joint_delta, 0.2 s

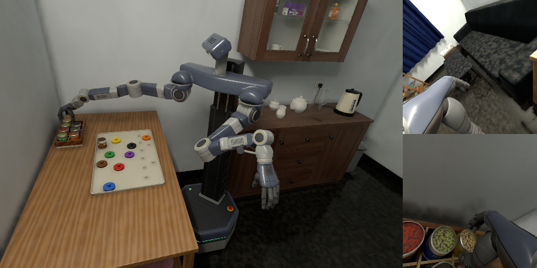R joints 71 83 -98 18 76 -38 27, 417 -854 66, 5 -14 -99, 35 -93 15, 50, tips 15 13 125, 24 77 125, 6 78 125, -10 42 56, -22 42 51. L joints -20 61 66 116 -46 -94 -36, 421 415 146, 0 -1 -100, -77 -64 0, 96, tips 15 12 123, 21 -106 124, 4 -106 125, -13 -107 122, -28 -104 102. Torso joints 518. Base. Camera 1164 498 817, -77 -39 -50, -50 86 9

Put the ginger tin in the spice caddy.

R510518504523494481509514t500494500i500509500m500509500r500497503l501498505
